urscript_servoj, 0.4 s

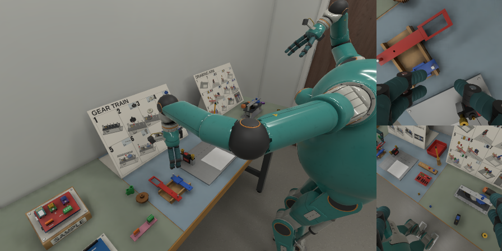R joints 66 91 13 136 -56 90 -48, 287 -199 406, 45 44 -78, 61 -79 -9, 126, tips 0 -75 146, 12 74 147, -12 74 147. L joints 53 84 -40 84 -92 90 -21, 455 509 90, -4 2 -100, 84 -54 -4, 35, tips 0 28 146, 12 -24 147, -12 -24 147. Torso joints 466. Base. Camera 31 897 589, 57 -64 -51, -76 -65 -2
servoj([1.1462, 1.5946, 0.2248, 2.3797, -0.9818, 1.5703, -0.8363]) # right
rq_move(0) # right
set_thumb([0.000, -0.075, 0.146]) # right
set_index([0.012, 0.074, 0.147]) # right
set_middle([-0.012, 0.074, 0.147]) # right
servoj([0.9276, 1.4711, -0.6992, 1.4595, -1.5979, 1.5742, -0.3634]) # left
rq_move(184) # left
set_thumb([0.000, 0.028, 0.146]) # left
set_index([0.012, -0.024, 0.147]) # left
set_middle([-0.012, -0.024, 0.147]) # left
set_torso([0.466])
set_base([0.000, 0.000, 0.0000])

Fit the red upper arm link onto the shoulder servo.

servoj([0.8642, 1.5279, -0.6952, 1.4621, -1.5868, 1.5209, -0.7949]) # left
rq_move(211) # left
set_thumb([0.000, 0.021, 0.144]) # left
set_index([0.012, -0.020, 0.146]) # left
set_middle([-0.012, -0.020, 0.146]) # left
